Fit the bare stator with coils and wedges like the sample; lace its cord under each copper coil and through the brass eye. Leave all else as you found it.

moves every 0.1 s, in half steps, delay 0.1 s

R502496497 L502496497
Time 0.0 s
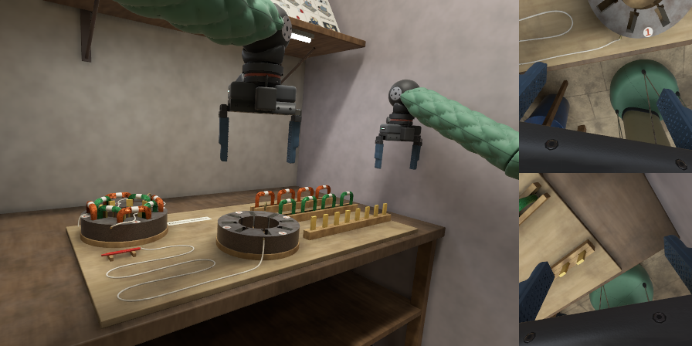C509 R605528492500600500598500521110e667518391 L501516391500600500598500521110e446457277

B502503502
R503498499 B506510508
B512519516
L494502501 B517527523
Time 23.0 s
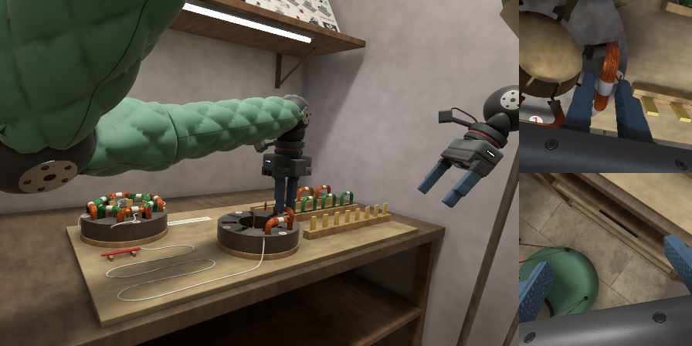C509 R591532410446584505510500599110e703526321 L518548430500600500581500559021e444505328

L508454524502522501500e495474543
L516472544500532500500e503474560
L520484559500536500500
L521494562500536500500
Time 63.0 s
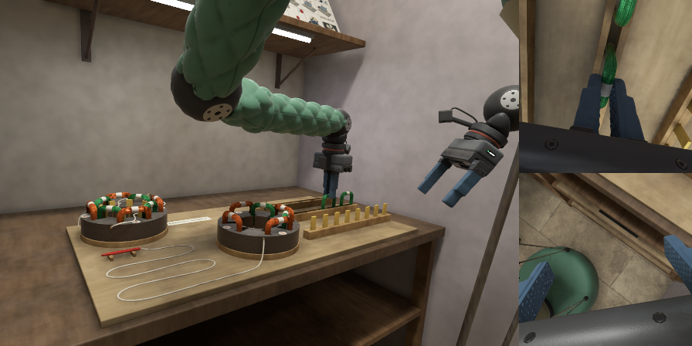C509 R591532410446584505510500599110e703526321 L555552485501600500559500419011e478484385

L498432499500496500500
L495420497500492500500e487472515
L482418481500488500500
L464428464500482500500
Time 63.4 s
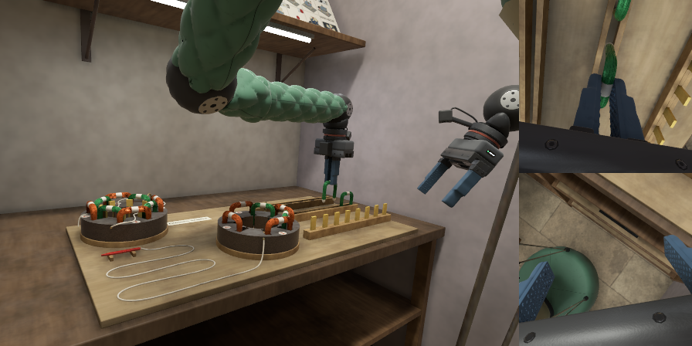C509 R591532410446584505510500599110e703526321 L555539485501600500561500421011e475480387

L445454446500478500500
L428480432499476502500
L420494425500476500500
L423498424498476499500
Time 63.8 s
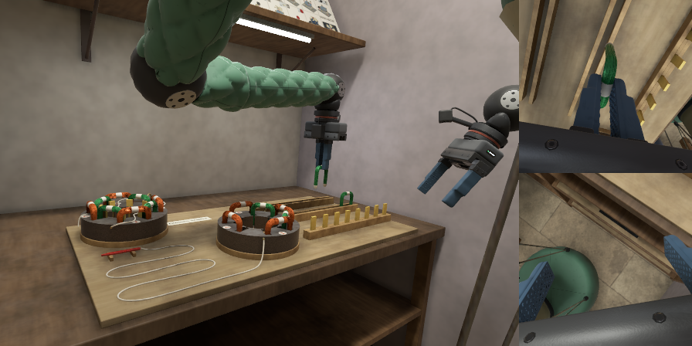C509 R591532410446584505510500600110e703527321 L544529474500600501573501432011e461480378

L422500426498476499500e435508432
L422500426500476500500
L422498426499478502500
L423498424497478501500
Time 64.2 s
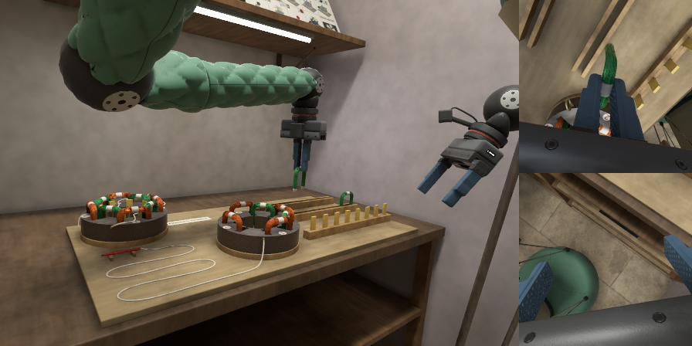C509 R591532410446584505510500599110e703526321 L527529458500600501584500446011e446483362

L420498425498476499500
L420498425500476500500
L420498425500476500500
L425498425500476500500
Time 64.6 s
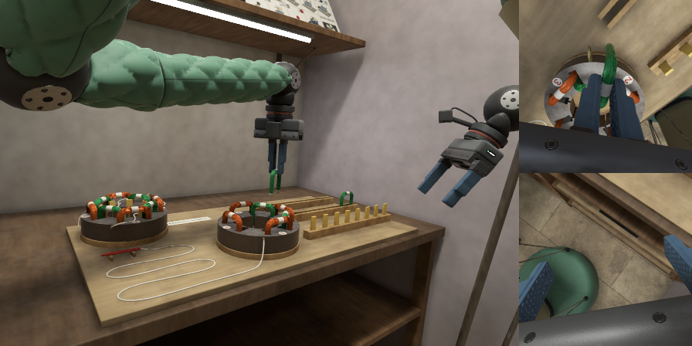C509 R591532410446584505510500599110e704526321 L510529442500600500593500462011e433484343

L424498427500476500500e449484418
L429502430500478500500
L444514448500482500500
L466528465497488501500
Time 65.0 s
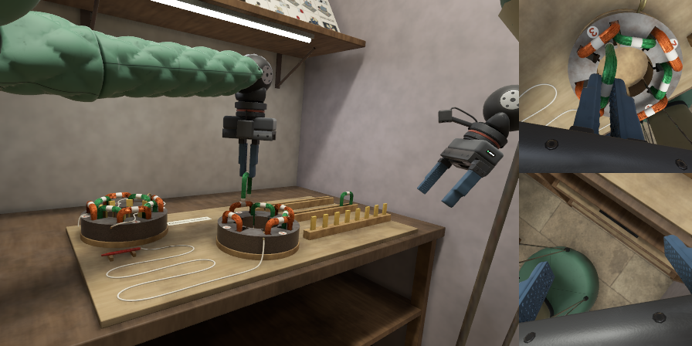C509 R590532410446584505510500600110e703527321 L493530426500600501598500479011e421481323

L484534484499494502500
L496532495
L503518499500500500500
hold
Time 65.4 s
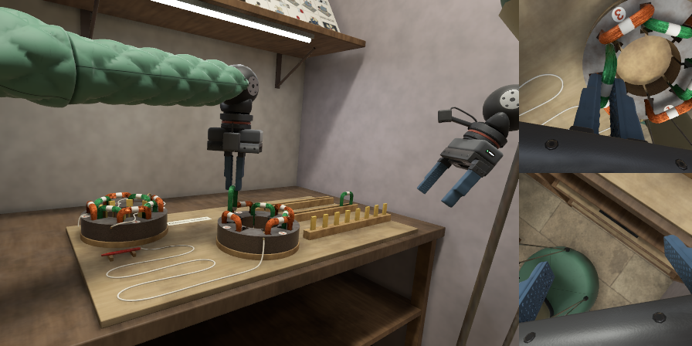C509 R590532410446584505510500599110e703527321 L488537422500600500599500485011e420482316

hold
hold
hold
L503496499
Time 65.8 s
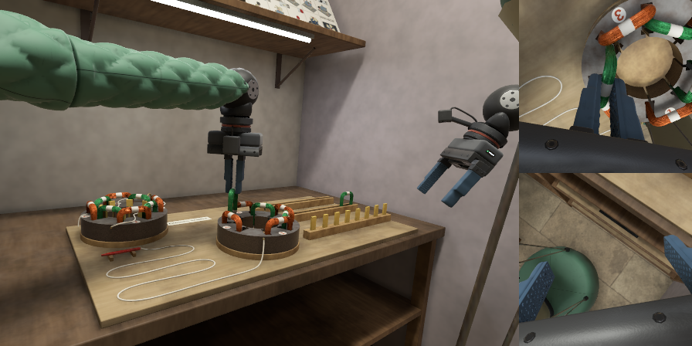C509 R590532410446584505510500600110e703527321 L488538422500600500599500485011e420482316

L504496501
hold
hold
hold
L503500499
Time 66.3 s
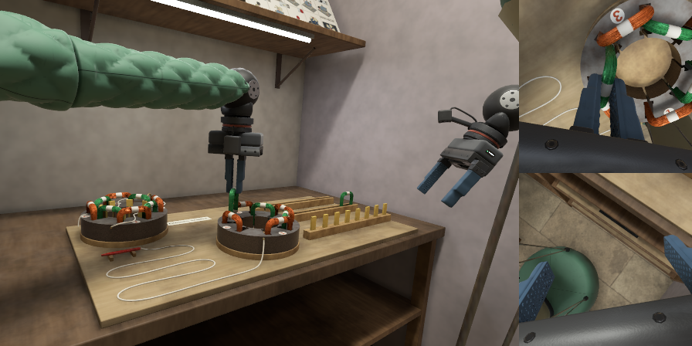C509 R590532410446584505510500599110e703527321 L488538422500600500599500485011e420483316

L503506499
L503510499
L501514498
L501518498
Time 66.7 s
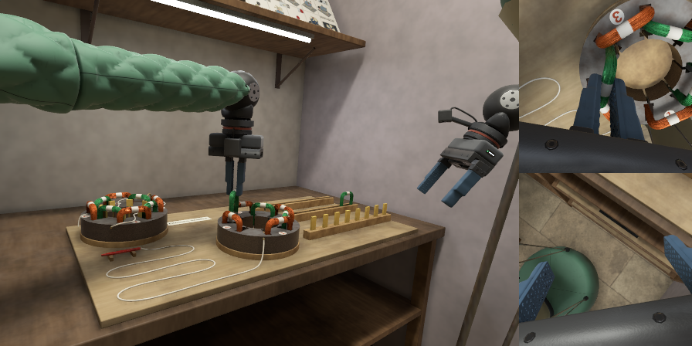C509 R590532410446584505510500599110e703527321 L489539422500600500599500485011e421483316

L502520497
L502520497
L501520498
L501520498
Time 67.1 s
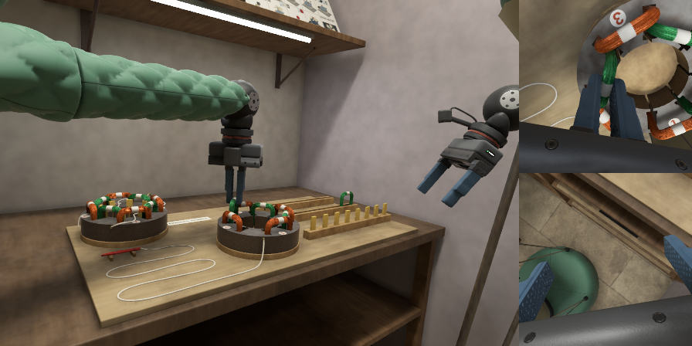C509 R590532410446584505510500599110e703527321 L489544422500600500599500485011e422485316

L501518498
L503512499
L503504499500500500510
L501500498500500500509
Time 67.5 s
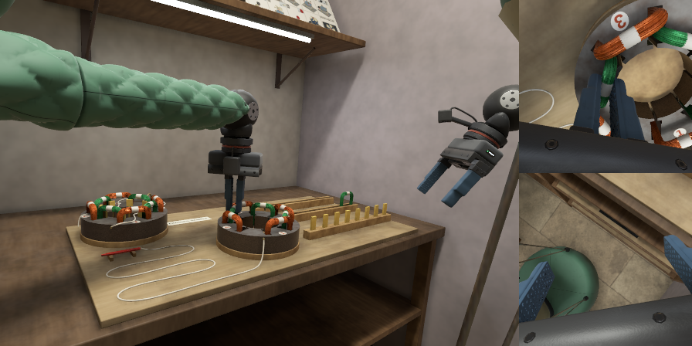C509 R590532410446584505510500599110e703527321 L489549422500600500599500485011e423486315

hold
hold
hold
hold
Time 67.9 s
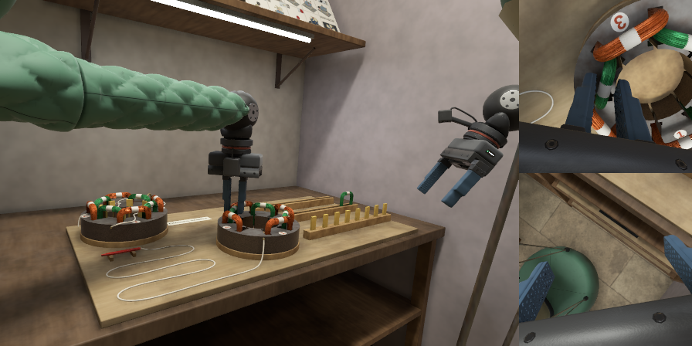C509 R590532410446584505510500599110e703527321 L489549422500600500599500485020e423486315

hold
hold
L504470501500502500508
L511446505500504500500
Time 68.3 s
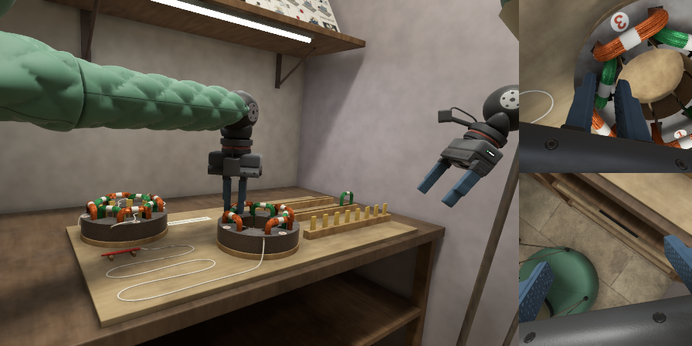C509 R590532410446584505510500599110e703527321 L489549422500600500599500485020e423486315

L536454529500510500500
L562476554500518500500e532504582
L582488572500522500500
L585494574500522500500
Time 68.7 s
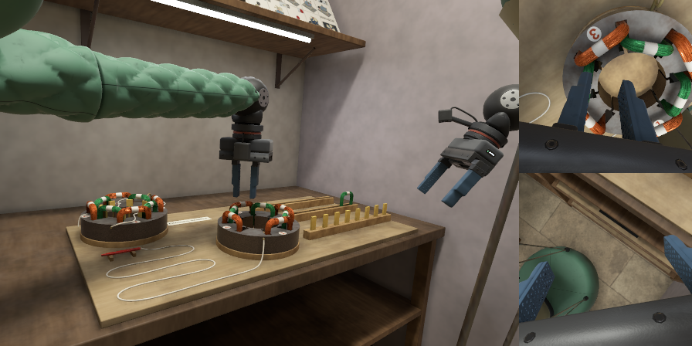C509 R590532410446584505510500599110e703527321 L496541429501600500597499477028e425486325

L586496572500522500500
L585496571502522501500
L581496569502520501500
L586496570500522500500
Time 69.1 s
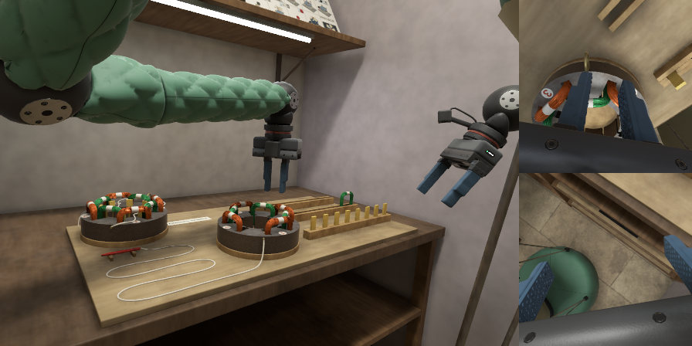C509 R590532410446584505510501600110e703526321 L514540445500600500592500461028e437488345

L582496572500522500500
L582496572503522499500e570490586
L585496571503522499500e573486585
L581496569500520500500
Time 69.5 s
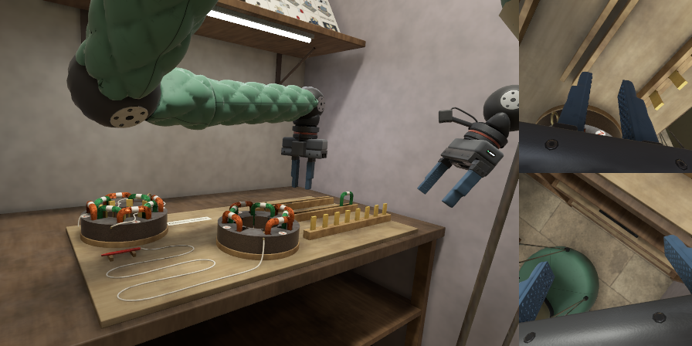C509 R591532410446584505510500599110e703526321 L530540460500600499585499448028e453488364

L583496570500522500500
L582496572503522499500
L582494572503522499500
L580496568501522498500
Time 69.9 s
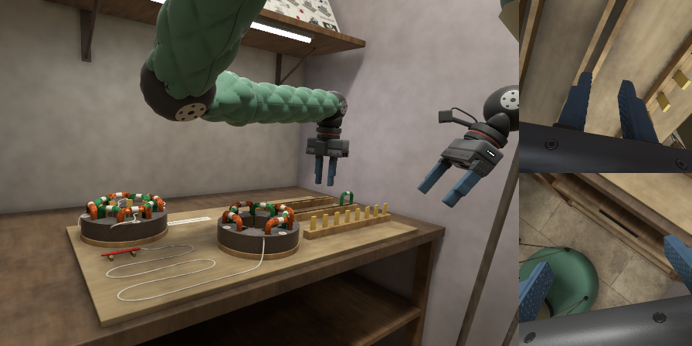C509 R591532410446584505510500599110e703527321 L551540478500600500574500433028e470484381

L576500566503520499500
L567506557502518501500e589472555
L550512543502514501500
L536512532503510499500
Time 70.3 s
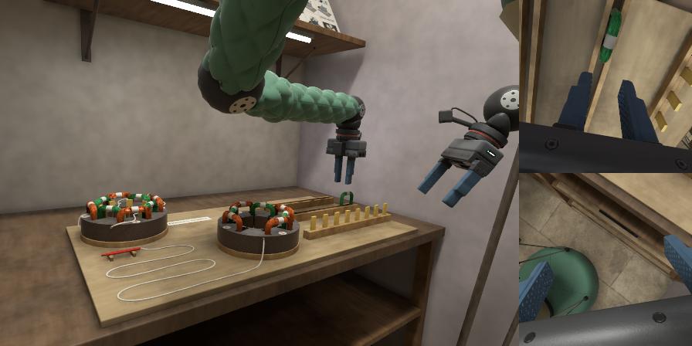C509 R591532410446584505510500599110e703527321 L568541493500600499563499422028e489479394

L515508513
L502500501
hold
hold
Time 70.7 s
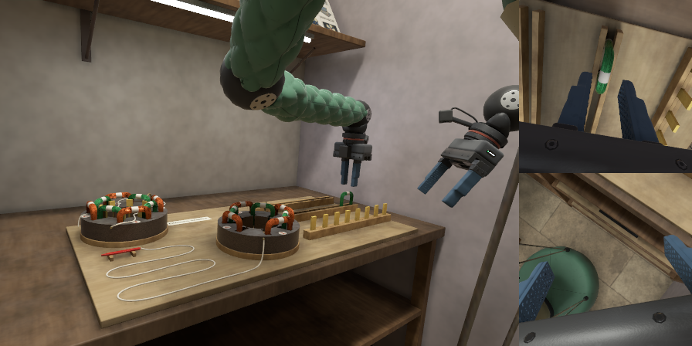C509 R591532410446584505510500599110e703527321 L573544498500600500560500420028e496478397

hold
hold
hold
hold
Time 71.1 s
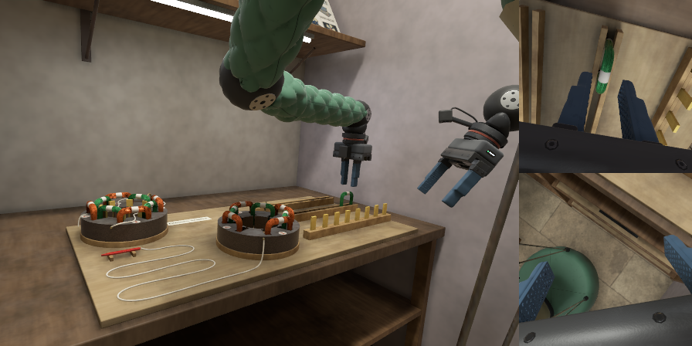C509 R591532410446584505510500599110e703527321 L573544498500600500560500420028e496478397

hold
L496514495500502500500
L493530496
L494534494
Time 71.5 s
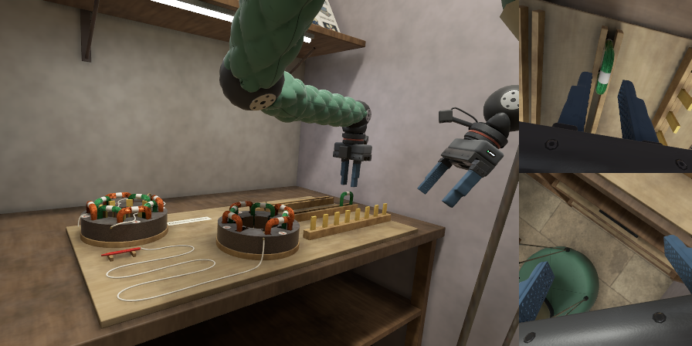C509 R591532410446584505510500599110e703527321 L573545498500600500559500419028e496479397

L498522496
L499512497
L499504497
hold
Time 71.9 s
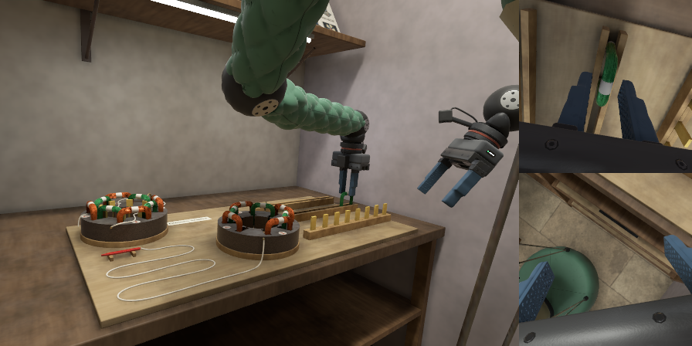C509 R591532410446584505510500599110e703527321 L572551497500600500559500419028e497481396

hold
L499496497500500500472
hold
hold
hold
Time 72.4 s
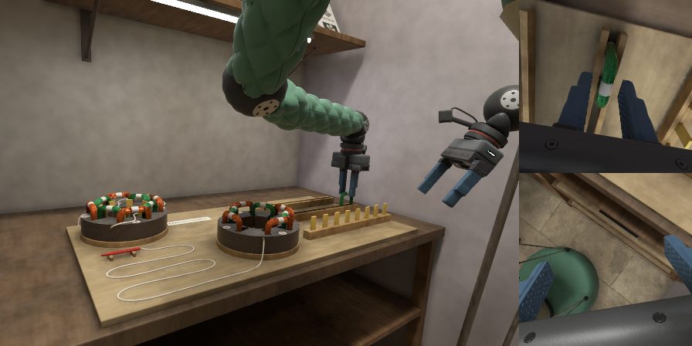C509 R591532410446584505510500599110e703527321 L572552497500600500559500419021e497481396

hold
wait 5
L498496496
hold
hold
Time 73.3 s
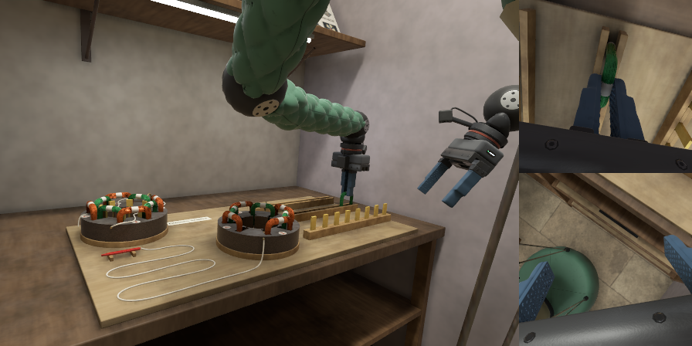C509 R591532410446584505510500599110e703527321 L572552497500600500559500419011e497481396

hold
L499476497
L499452497
L498430496500502500500
L494420494500506500500
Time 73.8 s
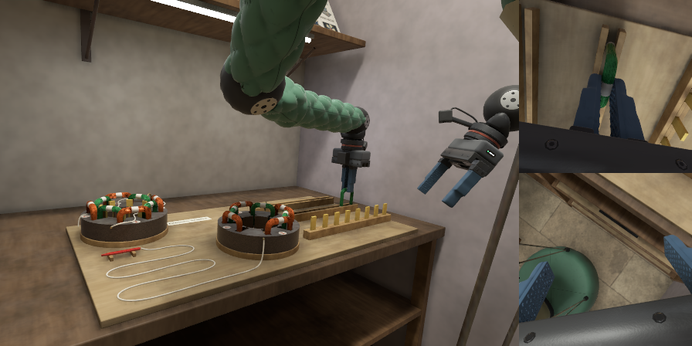C509 R591532410446584505510501599110e703527321 L572547497500600500559500419011e496480396

L483418482500510500500e468468508
L469430460498514499500e447476496
L453452437498518499500
L438480420500520500500
